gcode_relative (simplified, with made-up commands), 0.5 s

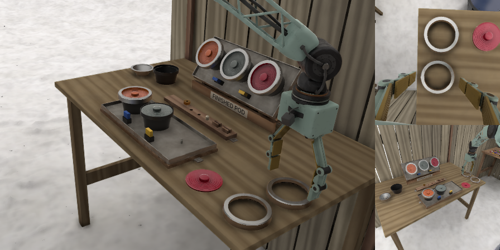R 892 -598 55, -1 1 -100, 10 99 0, 142. Base. Camera 106 -1147 679, 54 70 -46, 81 -59 5

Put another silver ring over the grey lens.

G91 G1 X0.0 Y-0.4 Z-19.9
